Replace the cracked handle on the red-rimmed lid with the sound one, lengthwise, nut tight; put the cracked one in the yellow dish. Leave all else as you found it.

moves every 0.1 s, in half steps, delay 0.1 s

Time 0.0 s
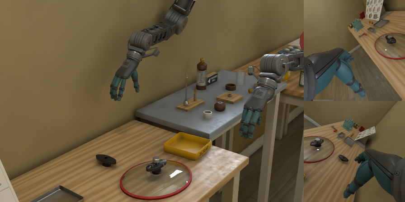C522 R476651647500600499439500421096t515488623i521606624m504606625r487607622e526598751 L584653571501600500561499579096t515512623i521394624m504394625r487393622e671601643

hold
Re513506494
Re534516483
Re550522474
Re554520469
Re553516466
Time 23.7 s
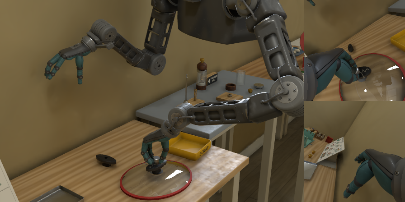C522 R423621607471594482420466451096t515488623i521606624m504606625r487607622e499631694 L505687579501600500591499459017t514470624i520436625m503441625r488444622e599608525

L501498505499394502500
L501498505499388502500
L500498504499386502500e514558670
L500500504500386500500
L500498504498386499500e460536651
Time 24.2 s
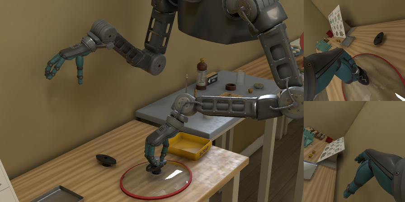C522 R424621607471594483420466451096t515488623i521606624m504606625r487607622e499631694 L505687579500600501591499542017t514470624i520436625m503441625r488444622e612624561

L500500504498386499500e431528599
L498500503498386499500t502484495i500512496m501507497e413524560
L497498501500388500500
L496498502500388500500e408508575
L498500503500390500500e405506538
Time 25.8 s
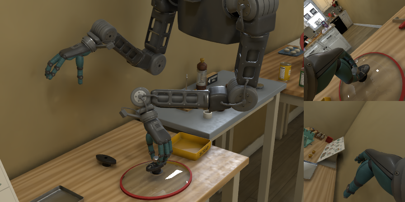C522 R424621607471594483420466451096t515488623i521606624m504606625r487607622e499631694 L505687579500600500435500576020t514472624i521435626m503440625r488444622e579632595

L498500499500578500500t500506500i500494500m501489500r500486500
L500500500499600502500t501503500i500496500m501489499
L502500501500608500500i500498500m501492500r500492500
L502500504500610500500m500499500e566484386
L501500503500610500500
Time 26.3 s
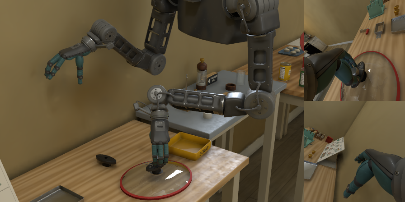C522 R424621607471594483420466451096t515488623i521606624m504606625r487607622e499631694 L505687579500600500501500600034t515478624i521429625m504428625r488429622e592632578

L503500499500610500500
L502500501500610500500e535448369
L500500500502610501500
L501500498502610501500
L501498498502610501500
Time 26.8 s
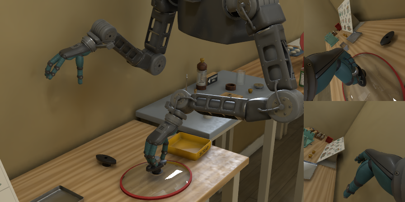C522 R424621607471594483420466451096t515488623i521606624m504606625r487607622e499631694 L505687580501600499585500552033t515477624i521430625m504429625r488429622e603621545

L501498498502608501500e467424389
L499498497502604501500
L499500495501594498500
L498500496503584499500
L495500497503578499500
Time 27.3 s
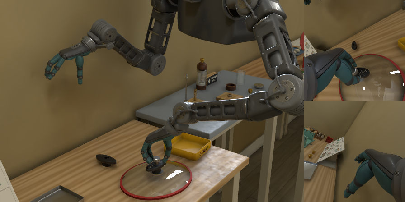C522 R424621607471594483420466451096t515488623i521606624m504606625r487607622e499631694 L506687580500600499592499460033t515477624i521430625m504429625r488429622e594603519

L495498497500574500500
L495498497500570500500
L498500496501566498500
L496500495498568499500
L496500500500572500500
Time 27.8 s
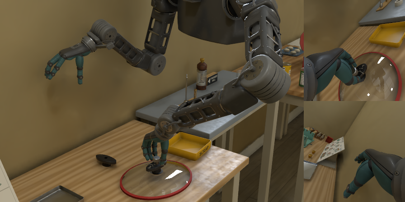C522 R424621607470594483420466451096t515488623i521606624m504606625r487607622e499631694 L506687579500600500548500412033t515477624i521430625m504429625r488429622e572588509

L496498502501576498500
L497498501501586498500
L496498500500600500500e423508531
L497500501500608500500
L498500499500612500500e408500545
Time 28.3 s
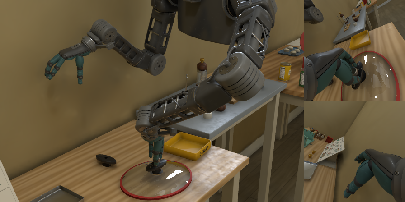C522 R424621607471594483420466451096t515488623i521606624m504606625r487607622e499631693 L506687579500600500476500403033t515477624i521430625m504429625r488429622e556589513

L500502500498612499500
L497500498497612501500
L497500501497610501500e422490556
L498502499497610501500
L498502499497612501500
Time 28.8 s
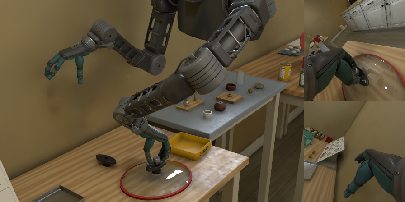C522 R424621607471594483420466451096t515488623i521606624m504606625r487607622e499631694 L505687579500600501405500469033t515477624i521430625m504429625r488429622e534588526

L500502500498612499500e460502543
L497500501500610500500e473504533
L499500502500608500500e484506523
L499500502499596502500e488500516
L501500503499578502500
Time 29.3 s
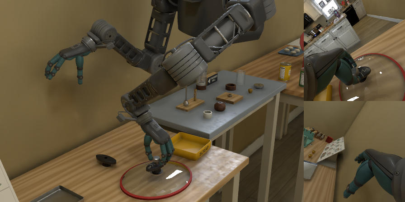C522 R423621607471594483420466451096t515488623i521606624m504606625r487607622e499631694 L505687579500600501423500563033t515477624i521430625m504429625r488429622e524587536

L500500500499548502500
hold
hold
Lt500498500i500502500m500503500r500504500
Lt500496500i500504500m500504500r500506500
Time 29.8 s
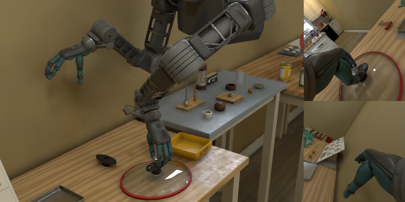C522 R424621607471594483420466451096t515488623i521606624m504606625r487607622e499631694 L505687579499600500452500588033t515477624i521430625m504429625r488429622e522586537

Lm500504500
Lt500497500i500504500m500505500r500506500
Lt500497500i500504500m500504500r500506500
Li500504500m500505500r500506500
Lt500497500i500499500m500505500r500506500
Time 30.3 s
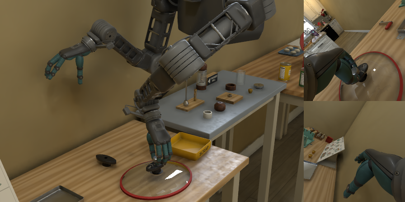C522 R424621607471594483420466451096t515488623i521606624m504606625r487607622e499631694 L505687579499600500452500587023t515473624i521435625m504436625r487437622e522586537

Lt500502500m500505500r500506500
Lt500498500i500502500m501500500r500501500
Lt501491498i500506499m500501499
Li500507499
L500500500500488500500m500503498
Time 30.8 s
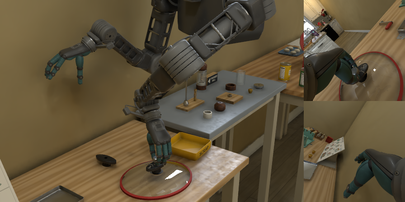C522 R424621607471594483420466451096t515488623i521606624m504606625r487607622e499631694 L505687579499600500451500587021t515472624i521436625m504438626r487443622e522586537

L500500500498470499500t501490497i500507498m500504498
L498500499501438498500t501488497i499508497
L500500500500408500500
L501500498500392500500t503486497i499510498m501505499r500501500
L500500500500388500500t504484496i500510498
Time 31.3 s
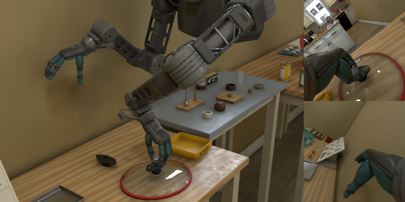C522 R424621607471594483420466451096t515488623i521606624m504606625r487607622e499631694 L505687579500600500420500560019t514471624i521437625m504439625r487442622e526590535

L501500498502388501500t504482495i500512497m501506499e550518463
L501500498502388501500t504481494i499512496m500506498
L501500498502388501500
L501500498500388500500e577510453
L501500498500388500500
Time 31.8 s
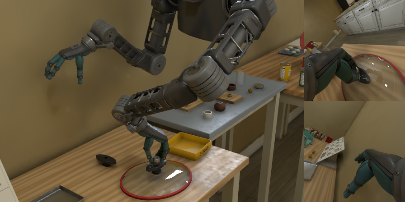C522 R423621607471594483420466451096t515488623i521606624m504606625r487607622e499631694 L505687579500600500407500463018t514471624i521437626m504439625r487443622e540596526

L503500499502388501500
L503500499502386501500e596498457
L503500499502388501500
L503500499501392503500
L504500500501396503500
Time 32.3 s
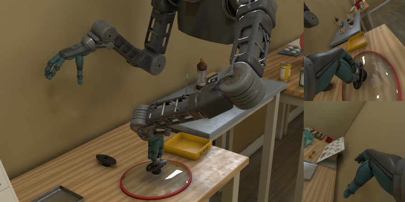C522 R423621607471594483420466451096t515488623i521606624m504606625r487607622e499631694 L505687579501600500483500401018t514470624i521436626m504439625r487443622e563596515

L503500502502402501500e589508495
L502500504502412501500e596530516
L502500504501418503500t505483494i499513495e597542533
L504500505499420502500
L504500505499420502500
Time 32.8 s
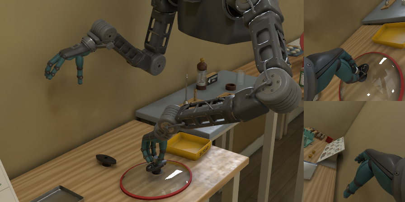C522 R423621607471594483420466451096t515488623i521606624m504606625r487607622e499631694 L505687579501600500564500423018t514470624i521436626m504439625r487443622e587600516

L501500505500420500500
L500500507500410500500
L500498507499400502500
L501498505499392502500
L500498504499388502500
